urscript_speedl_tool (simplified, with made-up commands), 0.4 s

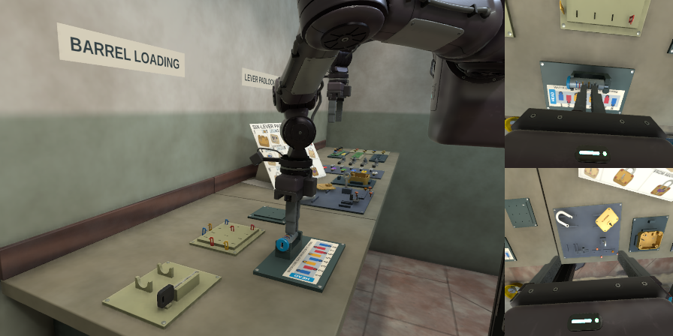R 293 38 1158, 0 100 0, 43 0 90, 110. L 93 258 671, 0 100 0, 44 0 90, 8. Base. Camera 325, 0 19 98, 100 -3 0

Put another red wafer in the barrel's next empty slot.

right: speedl(in_tool([0.000, 0.000, 0.000, 0.00, 0.00, 0.00]), a=5)
right: rq_move(0)
left: speedl(in_tool([0.001, -0.001, -0.003, 0.00, 0.00, 0.00]), a=5)
left: rq_move(218)
set_base([0.000, 0.000, 0.000])
